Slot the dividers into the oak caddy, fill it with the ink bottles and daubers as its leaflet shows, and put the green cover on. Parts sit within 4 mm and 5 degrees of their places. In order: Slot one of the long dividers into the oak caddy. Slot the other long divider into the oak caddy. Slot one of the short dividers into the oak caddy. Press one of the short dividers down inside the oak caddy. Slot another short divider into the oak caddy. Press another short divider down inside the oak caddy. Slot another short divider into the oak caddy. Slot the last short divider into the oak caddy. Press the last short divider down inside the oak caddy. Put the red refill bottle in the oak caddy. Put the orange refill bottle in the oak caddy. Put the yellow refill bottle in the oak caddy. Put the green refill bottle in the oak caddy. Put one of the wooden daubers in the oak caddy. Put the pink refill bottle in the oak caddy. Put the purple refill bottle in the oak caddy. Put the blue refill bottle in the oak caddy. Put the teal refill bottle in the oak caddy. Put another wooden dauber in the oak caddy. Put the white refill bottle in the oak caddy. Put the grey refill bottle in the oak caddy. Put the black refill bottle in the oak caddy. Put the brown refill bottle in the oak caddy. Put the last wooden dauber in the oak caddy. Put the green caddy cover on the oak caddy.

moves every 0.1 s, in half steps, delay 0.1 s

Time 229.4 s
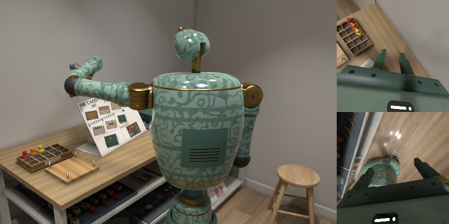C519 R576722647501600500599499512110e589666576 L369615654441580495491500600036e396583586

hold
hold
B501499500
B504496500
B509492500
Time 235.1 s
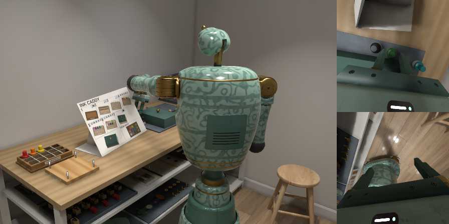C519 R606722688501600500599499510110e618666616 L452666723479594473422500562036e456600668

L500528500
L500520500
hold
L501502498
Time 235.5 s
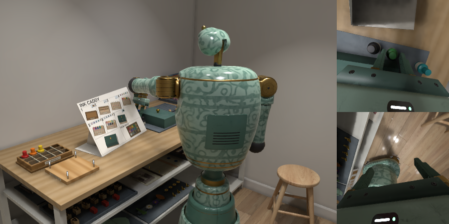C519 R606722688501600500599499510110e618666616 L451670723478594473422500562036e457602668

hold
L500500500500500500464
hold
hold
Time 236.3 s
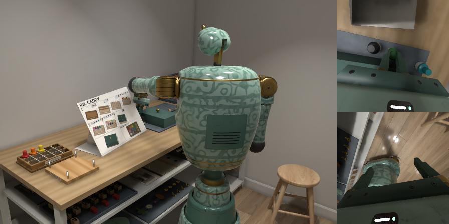C519 R606722688501600500599499510110e618666616 L452669723479594473422500562017e457602668

L498452499500502500500
L497430500500504500500e486456498
L489410504499508502500
L479398506497514503500
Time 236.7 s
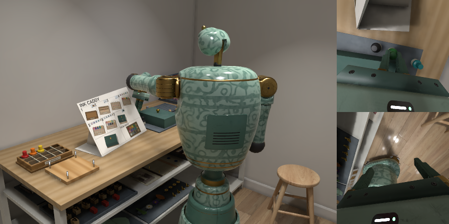C519 R606722688501600500599499510110e618666616 L450655724477594474424499565017e454594667

L458402509497524503500
L439410513497530503500
L423422510500530500500
L414430505503530497500
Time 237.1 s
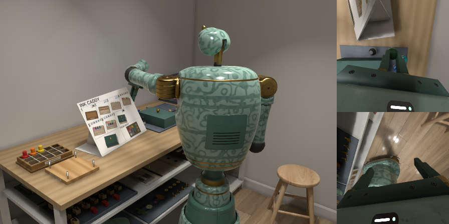C519 R606722688501600500599499510110e618666616 L441638726472593477436500577017e452587666

L410438491503530497500
L412444477503530497500
L426452460503528497500
L444460449501524498500
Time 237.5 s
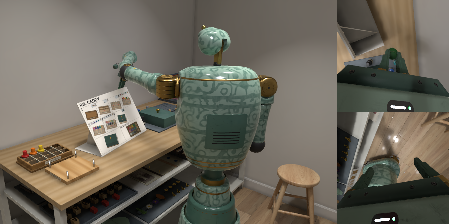C519 R606722688501600500599499510110e618666616 L422625723471595485455500589017e446583661

L459470449500520500500
L471478457500516500500
L481486470500510500500
L490492481498506499500
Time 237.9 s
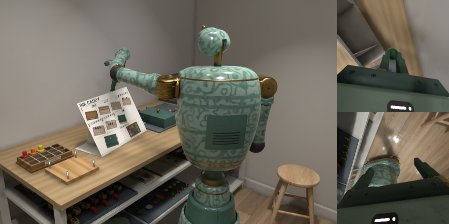C519 R606722688501600500599499510110e618666616 L414619713469595491468499595017e435581649

L495496490
hold
hold
hold
B499501500
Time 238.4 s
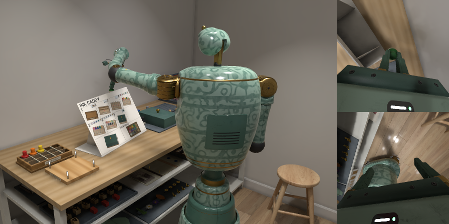C519 R606722688501600500599499510110e618666616 L413619712470595491470500595017e434581646

B494505500
B487511501
B481516501
B475521502
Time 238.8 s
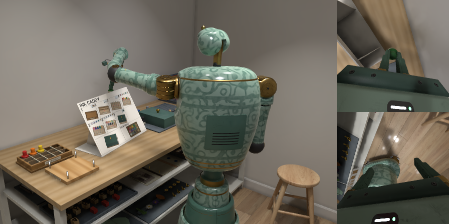C519 R603722684501600500599499510110e614666611 L410619708470595490470500595017e430581641

B470525502
B467528502
B466529502
B465529503
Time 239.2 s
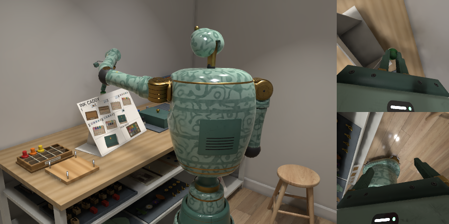C519 R593722670501600500599499511110e604666597 L399619692470595490469500595017e420581625

B465528503
B467527502
B472524502
B477519502
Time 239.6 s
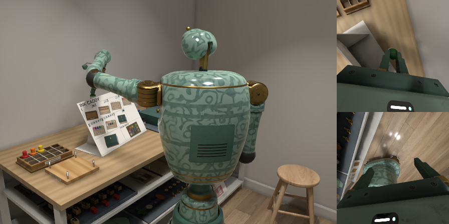C519 R584722656501600500599499512110e597666585 L390619677470595490469500595017e412581612

B483514501
B490509500
hold
hold
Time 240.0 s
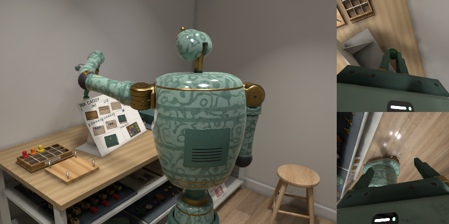C519 R578722647501600500599499512110e591666577 L384619668470595490468500595017e406581603

hold
hold
hold
hold
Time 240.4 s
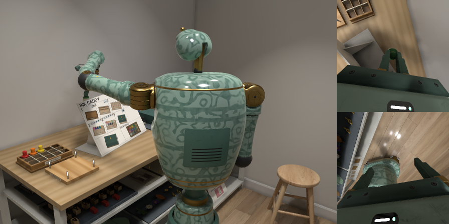C519 R578722647501600500599499512110e591666577 L384619668470595490468500595017e406581603

hold
L495498490500502500500
L490498478500506500500
L479500457500510500500
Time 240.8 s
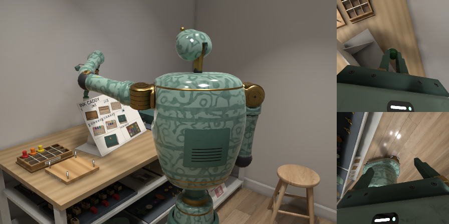C519 R578722648501600500599499512110e591666577 L383619668470595490469500595017e406581603

L468500439500514500500
L457502422500520497500
L451506411500524497500
L447514407499526499500
